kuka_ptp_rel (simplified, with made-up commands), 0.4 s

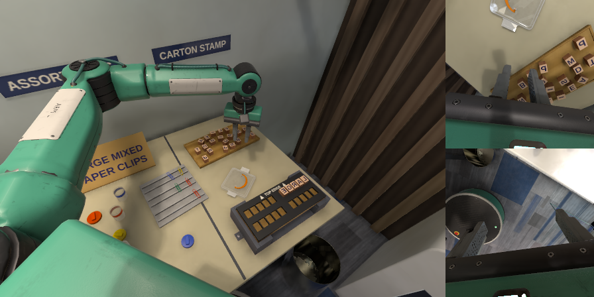R joints 31 123 -22 117 121 -88 12, 346 -531 307, 0 0 -100, 0 -100 0, 110. L joints 92 35 -94 95 92 -86 -113, 613 153 109, -1 -1 -100, -13 99 -1, 28. Torso joints 467. Base. Head 22 45. Camera 129 28 560, 65 26 -71, 37 -93 0

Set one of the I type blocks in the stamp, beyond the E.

R: PTP_REL {A1 0.00, A2 0.08, A3 0.18, A4 -0.16, A5 0.16, A6 -0.20, A7 -0.09}
L: PTP_REL {A1 -2.75, A2 3.91, A3 -1.11, A4 -9.43, A5 -1.49, A6 2.71, A7 6.88}
SET_torso({t1 -1.9})
